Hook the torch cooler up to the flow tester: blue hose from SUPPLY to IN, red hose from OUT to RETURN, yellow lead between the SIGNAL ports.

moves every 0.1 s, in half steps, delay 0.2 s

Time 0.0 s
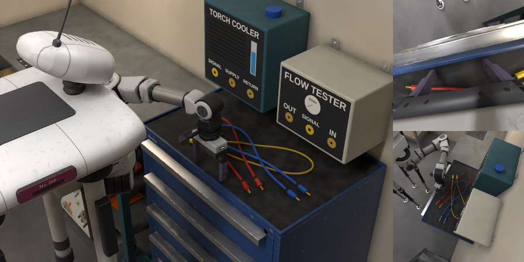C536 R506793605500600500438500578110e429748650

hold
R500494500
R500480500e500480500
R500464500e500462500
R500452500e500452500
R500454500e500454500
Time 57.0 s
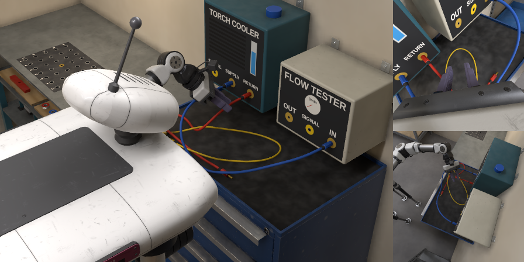C536 R520754630573568496494501400028e423748568

R480504442498554500500
R478504441500554500500
R478506441500556500500
R480514444500554500500
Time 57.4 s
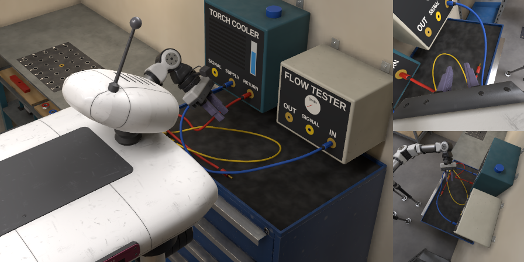C536 R515755617567568470458501409028e425751570

R487548456500542500500
R491582473500530500500e502540498
R495602487498516502500e499548494
R496604498498508502500
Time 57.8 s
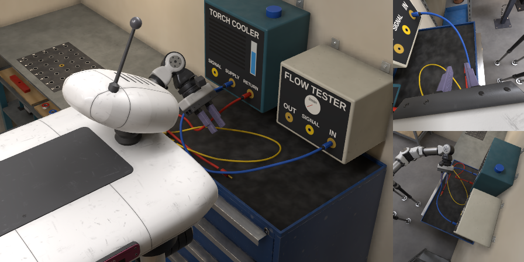C536 R512764608555568451432501426028e428757571

R500598502500504500500
R500586502
R500562500
R502536498
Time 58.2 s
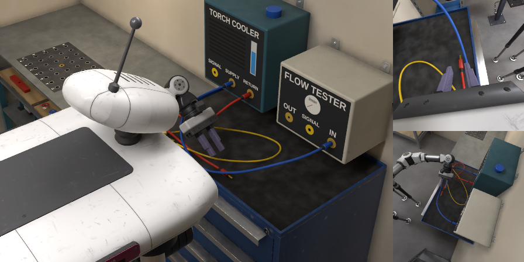C536 R512784608552568448429501429028e427768569

R502518498
R500508500
hold
R500500500
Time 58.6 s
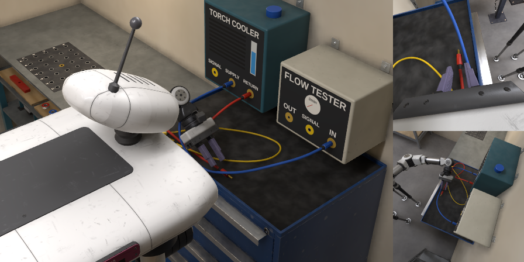C536 R512790607552568448429501429028e427771568

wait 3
R504506500500502500500
R508514499500504502500
R513520493
R515522488
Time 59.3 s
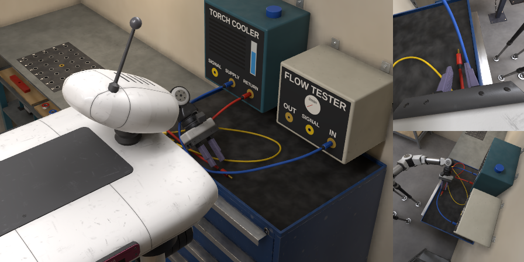C536 R512790607552568448429501430028e428771569

R518518480
R521510476
R518504478
R514500483
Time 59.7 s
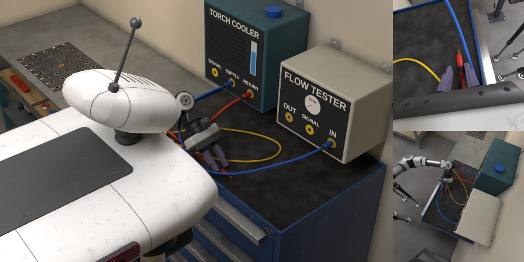C536 R516794604551568448428500431028e429774568

R507500489
hold
hold
R502500500500502500472
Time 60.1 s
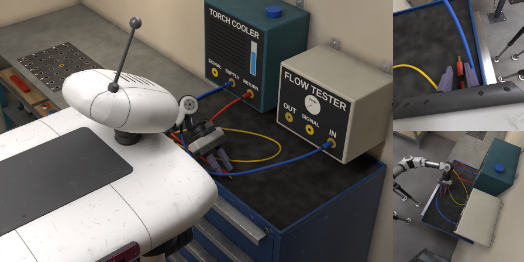C536 R518794601551568448428500430028e428774568

hold
R500500500500500500500
hold
hold
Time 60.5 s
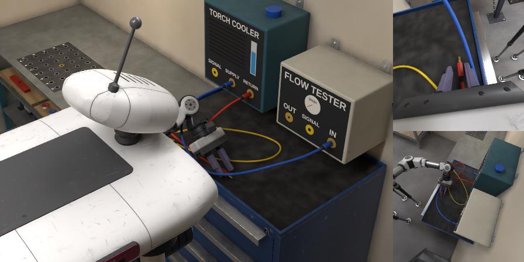C536 R519794601550568447427500431024e429774568

hold
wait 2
R506488505500502500500
R509472507500504500500
R519446512500508500500
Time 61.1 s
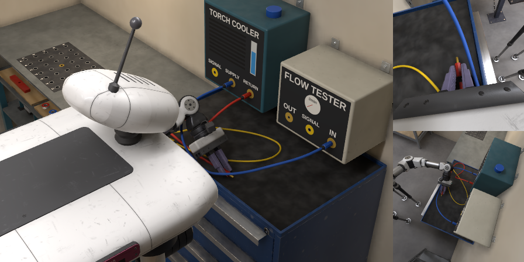C536 R519794602550568447428500431014e429774568

R526422517500510500500
R532404522500512500500
R534398522498512500500e548414539
R534396522498508500500e545400533
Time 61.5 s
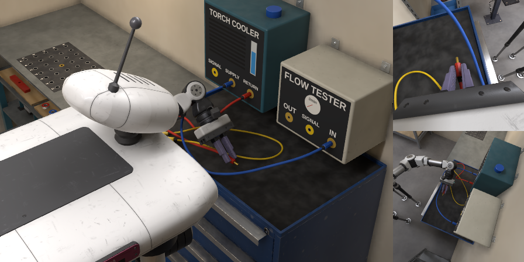C536 R524779605547568444423500436014e436764575

R534396524e543412527
R532396524502498500500e546426519
R532396522502494500500
R530396521500490500500
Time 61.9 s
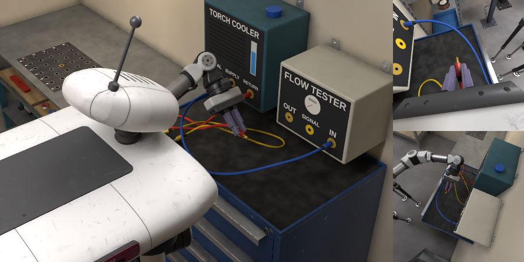C536 R530757610545568442421499438014e446746581

R530396521500488500500
R530398523500488500500
R530404521500486500500
R531434515500472500500
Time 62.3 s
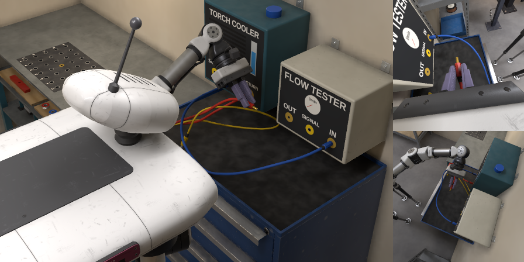C536 R537735615549568446426499433014e456732582

R527472511500456500500
R520508504500448500500
R514530500500446498500
R512544497500446500500
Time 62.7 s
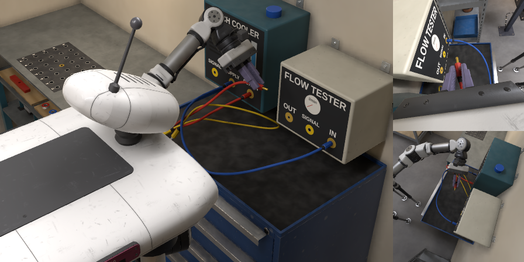C536 R542728617562568461447499415014e452728580

R512546497500446500500
R514546498500446500500
R513546495500446500500
R513546495500446500500
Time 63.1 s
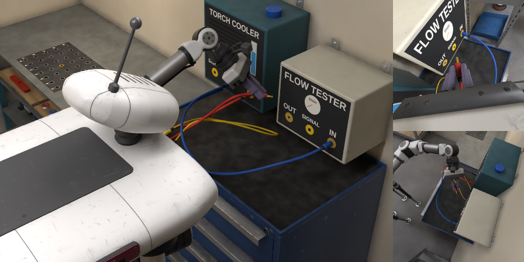C536 R545737617572568488483500401014e436731574

R512544497500446502500
R514544498500446502500
R514546498500444502500e488434466
R512546497500444500500e501442476
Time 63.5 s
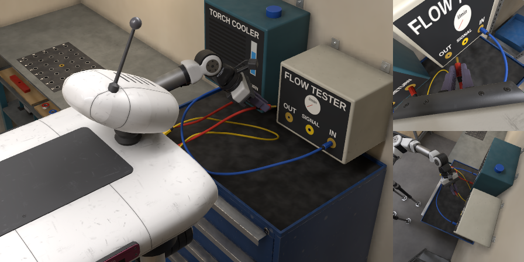C536 R548746617571569516522500402014e428724567

R512546497498448500500e513460491
R521546506498454500500e528492517
R531546515500462500500e540520537
R528536517500476500500e538534538
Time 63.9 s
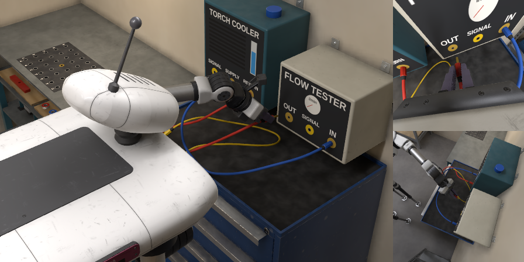C536 R551755617561569540555500417014e430716565

R521524514e525530527
R511512511e514518516
R505506507e507506507
Re504502502
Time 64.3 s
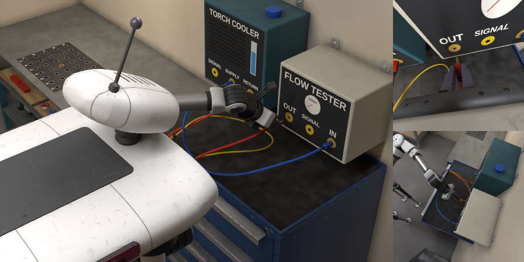C536 R556761620556569546564500423014e435722571

hold
hold
hold
hold
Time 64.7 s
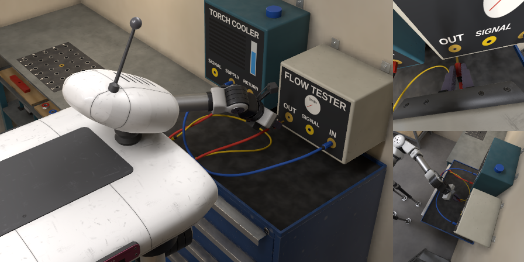C536 R556761620556569546564500423014e435722571

hold
hold
hold
hold
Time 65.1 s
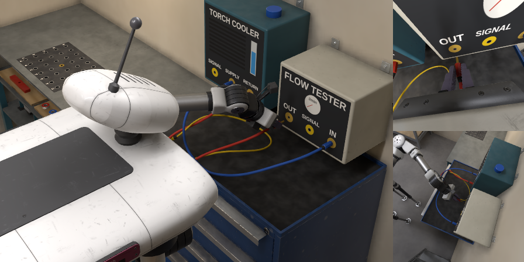C536 R556761620556569546564500423014e435722571

hold
hold
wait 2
R508498505500498500500
R513496511
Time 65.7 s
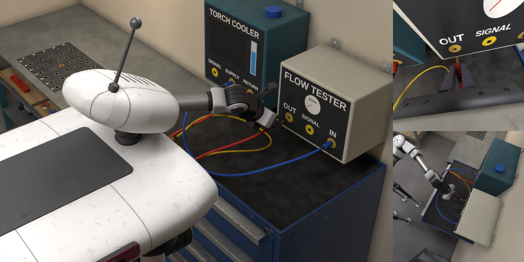C536 R556761620556569546564500423014e435722571

R517494514500498502500
R517496514
R515496512500498500500
R513500511
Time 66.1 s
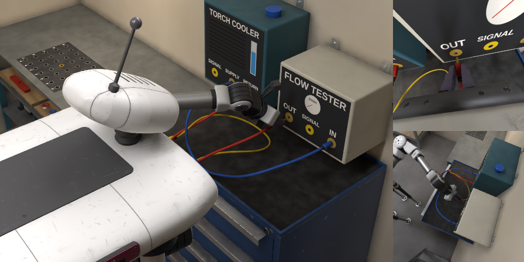C536 R559760622555569547565500424014e439721573

R509500509
R509500507
hold
hold
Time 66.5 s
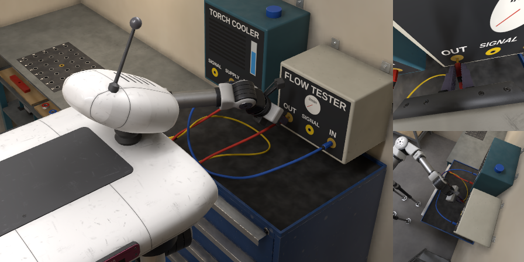C536 R562760624555569547565500424014e442722574

hold
hold
hold
hold
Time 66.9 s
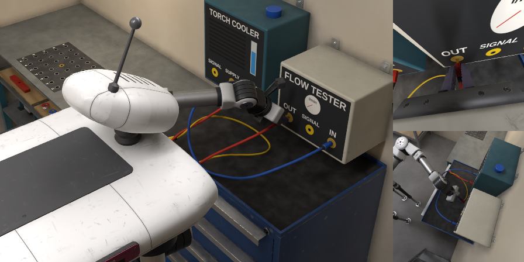C536 R562760624555569547565500424014e442721574

hold
hold
hold
hold
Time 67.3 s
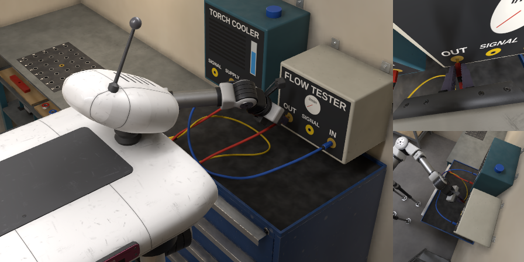C536 R562760624555569547565500424014e442721574

hold
R511500507
R519500514
R524500519
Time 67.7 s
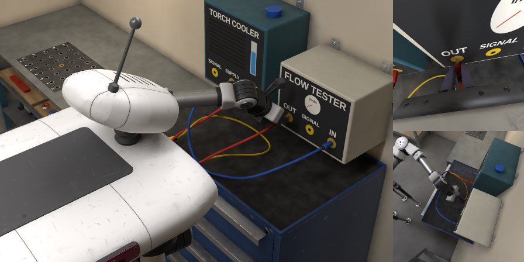C536 R562760625555569547565500424014e442722575

R524500519
R524500519
R519500514
R513498511
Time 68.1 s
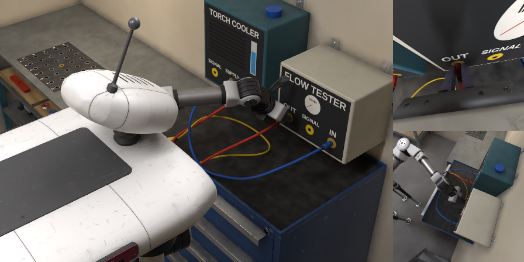C536 R564761626554570546565500424014e445722576

R507498507
R502498502
R498498498
R498498496
